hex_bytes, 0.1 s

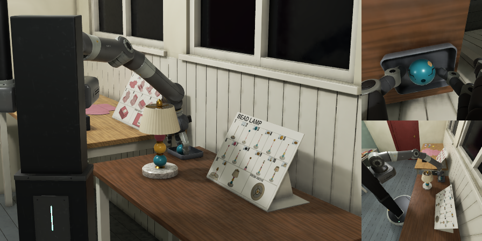R 7 713 2498, 15 97 18, -32 -12 94, 66, tips 0 -46 176, 30 111 168, 0 44 178, -30 110 168. Base. Camera 749, 0 23 97, 100 0 0

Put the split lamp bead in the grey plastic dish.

7F38087C38008008008D880080080080081D7E380080080080081B7E4800800800
